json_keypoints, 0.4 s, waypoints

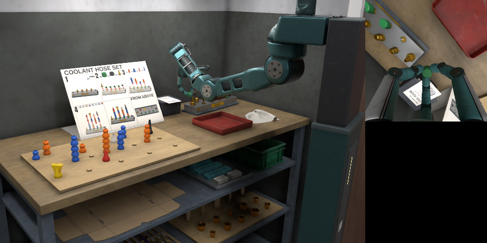R 616 -237 119, 0 -20 -98, -5 98 -20, 17, tips 0 -15 151, 16 9 151, -15 8 151. Base. Camera -364 1250 548, 54 -78 -31, -82 -57 2
{"arm": {"points": [615.7, -212.8, 236.2, 616.8, -255.1, 122.4, 615.0, -219.1, 114.9], "thumb": [0.0, -14.9, 150.8], "index": [16.0, 9.2, 151.4], "middle": [-14.5, 8.4, 151.0]}, "base": [0.0, 0.0, 0.000]}

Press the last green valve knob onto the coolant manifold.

{"arm": {"points": [606.7, -309.9, 232.0, 601.5, -351.2, 118.1, 605.9, -317.1, 111.0], "thumb": [1.0, 8.1, 137.8], "index": [-19.0, -8.8, 124.4], "middle": [18.5, -5.6, 127.0]}, "base": [0.2, 0.0, 0.000]}
